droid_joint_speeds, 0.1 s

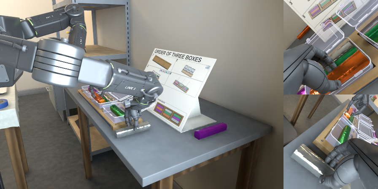R joints 84 51 -105 81 129 -62 -88, 501 -228 30, 0 0 -100, -20 98 0, 26, tips 13 18 105, 20 56 106, 5 56 106, -8 34 55, -18 33 50. L joints 111 20 -134 130 48 -72 134, 420 82 60, -1 0 -100, -98 -19 1, 22, tips 12 -19 104, 20 -54 106, 6 -54 106, -8 -36 47, -18 -35 43. Torso joints 683. Base. Camera 306 -917 391, 30 90 -32, 95 -32 -1

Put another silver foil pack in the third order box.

[0.10, 0.05, 0.02, 0.08, -0.01, -0.07, 0.09, 0.88, 0.000, 0.000, 0.000, -0.004, 0.012, -0.003, 0.000, 0.009, -0.002, 0.000, 0.000, 0.000, 0.000, 0.000, 0.000, 0.00, 0.01, 0.00, 0.00, 0.00, 0.00, -0.01, 0.91, 0.000, 0.000, 0.000, 0.000, 0.000, 0.000, 0.000, 0.000, 0.000, 0.000, 0.000, 0.000, 0.000, 0.000, 0.000, 0.000, 0.000, 0.000, 0.00]
